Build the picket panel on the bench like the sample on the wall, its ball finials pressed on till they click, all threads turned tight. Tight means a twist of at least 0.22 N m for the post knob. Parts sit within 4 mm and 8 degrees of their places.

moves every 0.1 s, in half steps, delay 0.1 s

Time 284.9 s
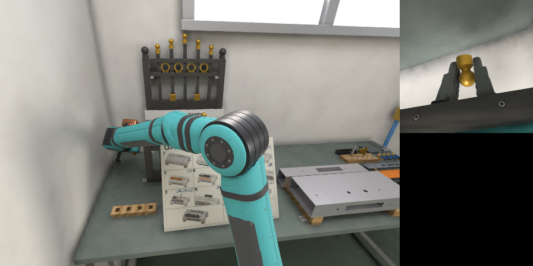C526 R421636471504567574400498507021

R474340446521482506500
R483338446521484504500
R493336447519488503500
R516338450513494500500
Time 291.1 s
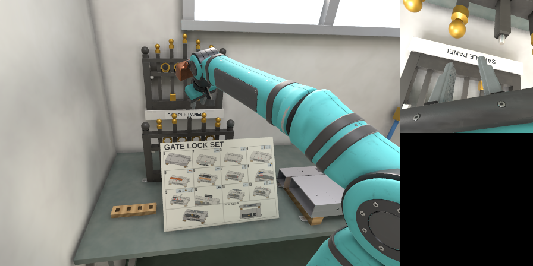C526 R501570453489578562420530448034

R625574581486434452500
R619588579481434454500
R611598577475432456500
R603602580470430462500
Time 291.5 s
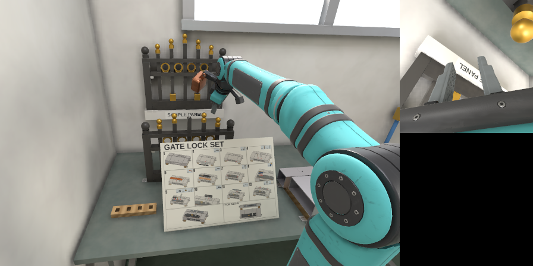C526 R521580467487585552455541421034

R595606582468426470500
R582608587465426480500
R570616587465428489500
R551626580469436495500
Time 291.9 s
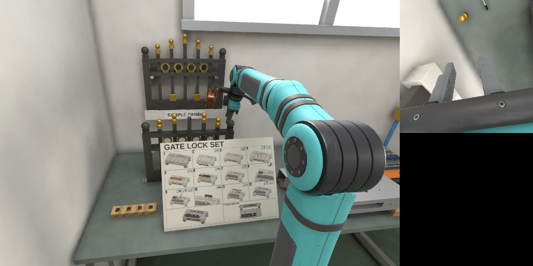C526 R537598481487594531497531405034

R533636571475444501500
R515644555480458503500
R500642540487470504500
R490626524492484503500
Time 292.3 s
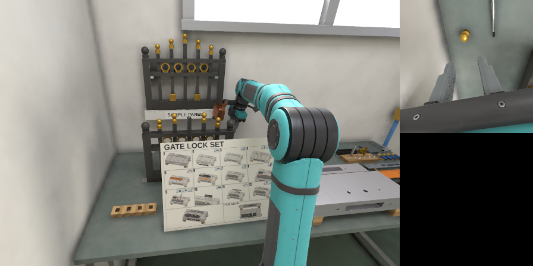C526 R544619494481598510530516406034

R486600513497492501500
R487560503
R493528501
R496508498500500500500
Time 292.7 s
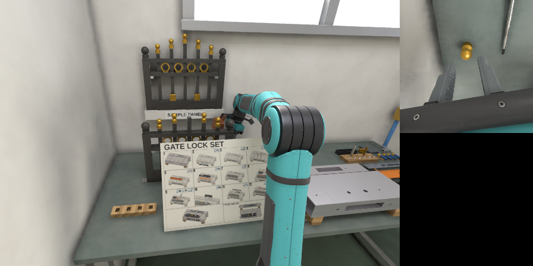C526 R542638497479598505537513408034

hold
hold
hold
hold
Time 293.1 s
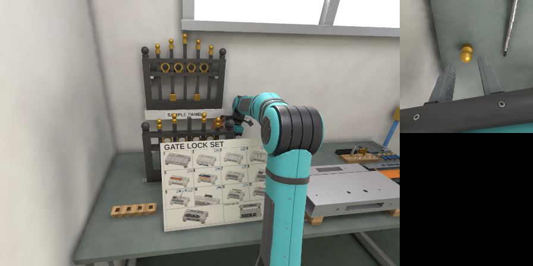C526 R542639497479598505537513408034

hold
R499494497
R497494496
hold
hold
R499498497
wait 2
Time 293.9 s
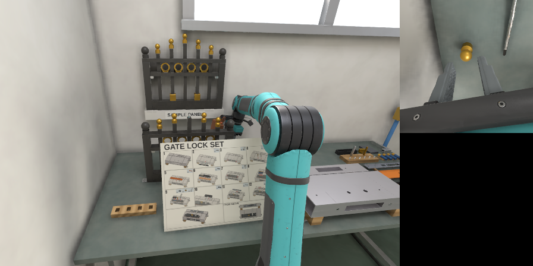C526 R542639497479598505537513408034

R496514498
R492530498
R487552500
R486562502
R487560500
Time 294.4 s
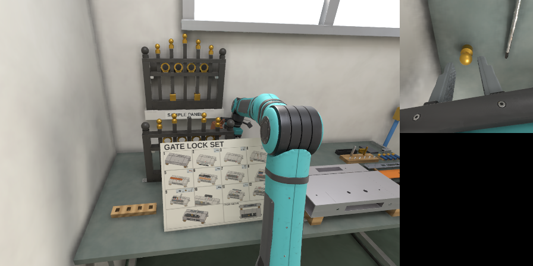C526 R541643497479598505537513408034

R489548499
R492530498
R495518497
R496510498
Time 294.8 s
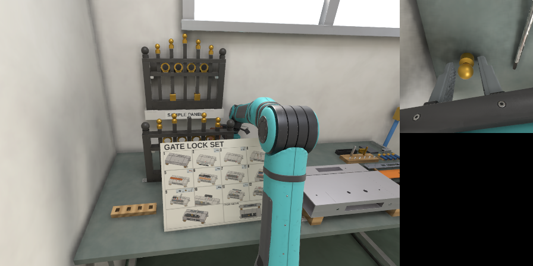C526 R539652498479598505537513408034

hold
hold
hold
R499498497500500500466
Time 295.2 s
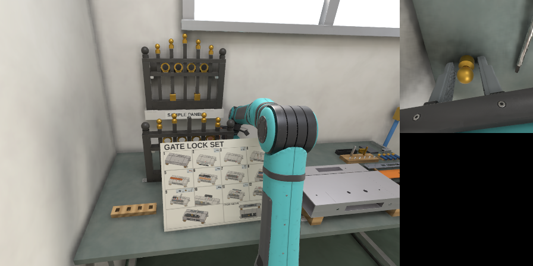C526 R539654498479598505537513408034

hold
hold
hold
R501490498
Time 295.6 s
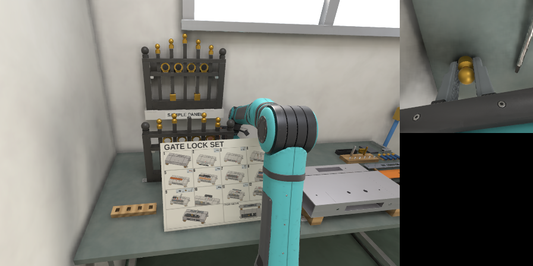C526 R539654498479598505537513408021

R501478498
R501464498
R499452497
R499456497
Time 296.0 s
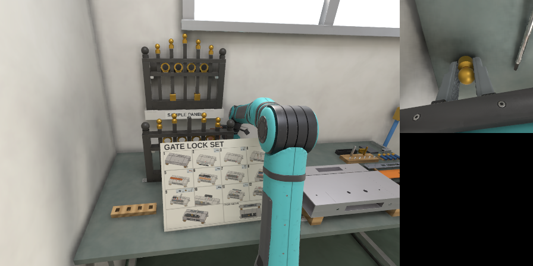C526 R539652498479598505537513408021

R499470497
R498484499
hold
hold
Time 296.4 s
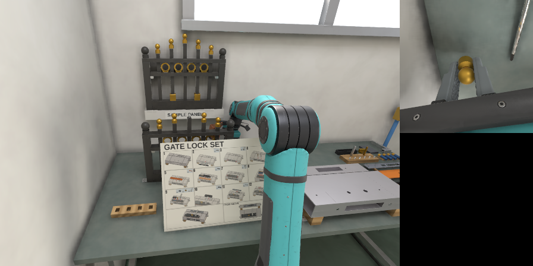C526 R539646498479598505537513408021

hold
R497472483502504510500
R497442467503508521500
R495402444506514537500
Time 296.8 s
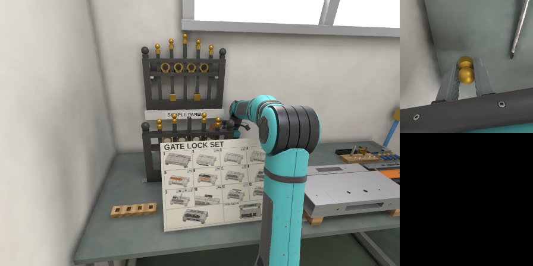C526 R538645497477597505535513407021

R493374427509518545500
R490358419509522549500
R486348417508524551500
R485342423509524547500
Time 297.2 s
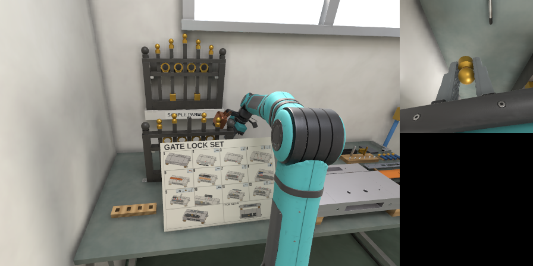C526 R537625486455589513521524405021

R483340428513524540500
R475338440519526523500
R465340453523528503500
R445354467526526475500
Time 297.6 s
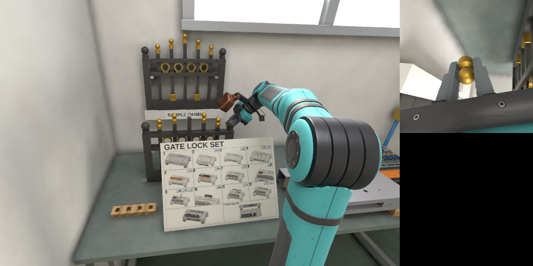C526 R534600475441576527502534406021

R428372474525520452500
R405394465513506439500
R390412446499494436500
R381428421478480446500
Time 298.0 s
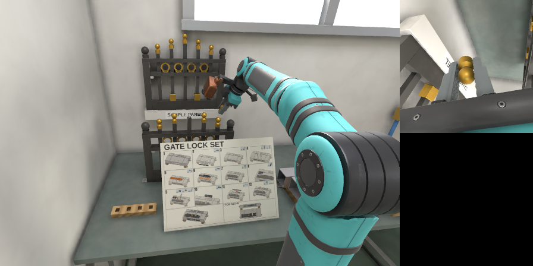C526 R522580470465585540503544410021

R377440402464472457500
R382448388452468471500
R386456384446466482500
R402466392449468490500
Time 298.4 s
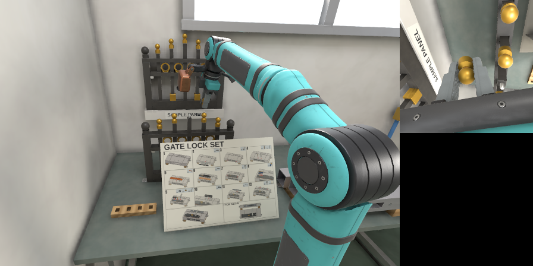C526 R503570455482597519525523406021

R422476411455472495500
R450484439469482500500
hold
R493496487492496503500
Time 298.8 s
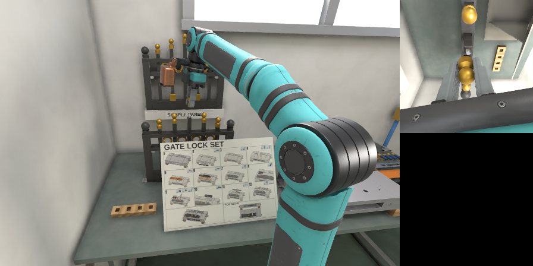C526 R490567442485599495538501408021

R500498496
R501500498
hold
hold
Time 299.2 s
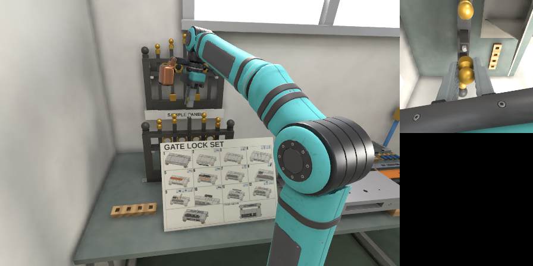C526 R490567441484599493539500408021

hold
R503500499
hold
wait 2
R499514497
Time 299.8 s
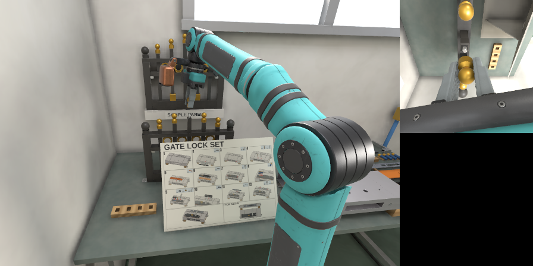C526 R490567441484598493539500408021

R499530497
R499540497
R502540496
R502532496
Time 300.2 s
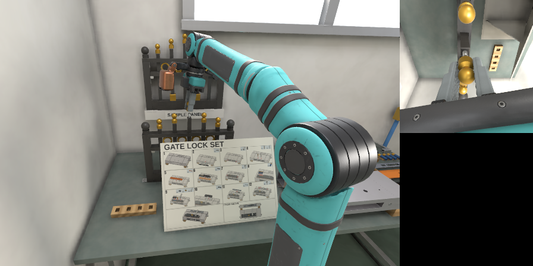C526 R490572441484598493539500408021

R502528496
R501522498
R501522498
R501520498
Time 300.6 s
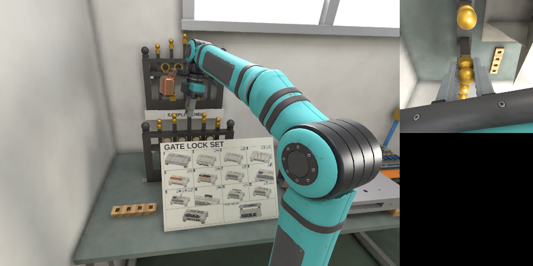C526 R490577441484598493539500408021

R501518498
hold
hold
R498506499
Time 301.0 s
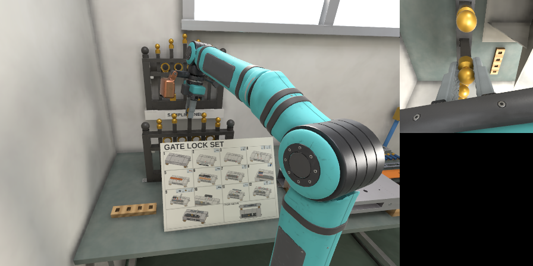C526 R490578441484598493539500408021

R498500499
hold
R501498498
hold
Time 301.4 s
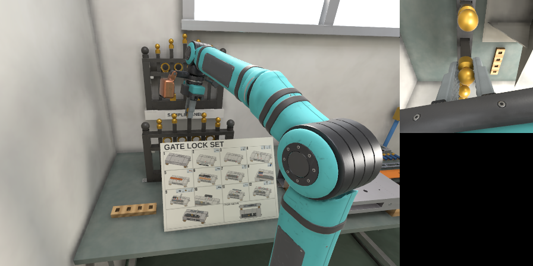C526 R490578441484599493539500408021

hold
R502498496500500500510
hold
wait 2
R503482499
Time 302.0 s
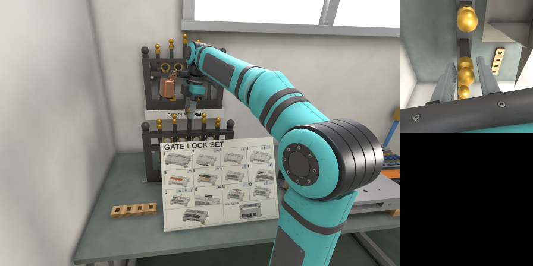C526 R490578441484598493539500408031

R506456501
R510424503502502501500
R512398499504504505500
R513394480504502506500
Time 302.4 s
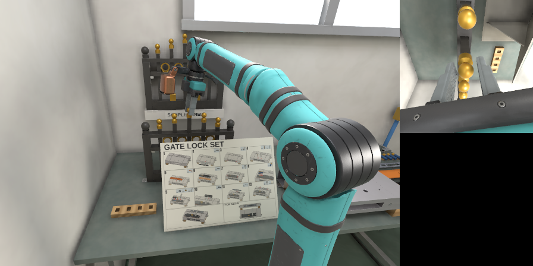C526 R491573442484598493539500408031

R513410448502500505500
R514440411497494501500
R519468379493490496500
R518486372492492494539
